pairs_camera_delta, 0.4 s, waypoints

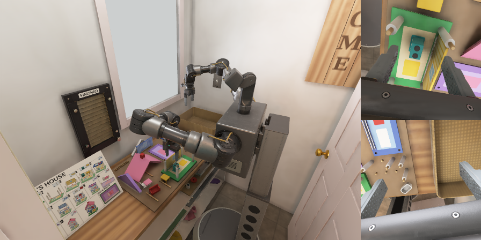R 78 -156 1503, 1 88 48, 51 -42 76, 110. L -56 241 1139, 1 87 48, -81 -28 51, 66. Base. Camera 924, -1 -88 -48

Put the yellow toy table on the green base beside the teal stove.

R: position x=-1 y=+0 z=-1 rotation rx=+0.1 ry=+0.0 rz=+0.0 | L: position x=-44 y=+65 z=-27 rotation rx=-0.1 ry=-0.9 rz=-0.6 grip=+4
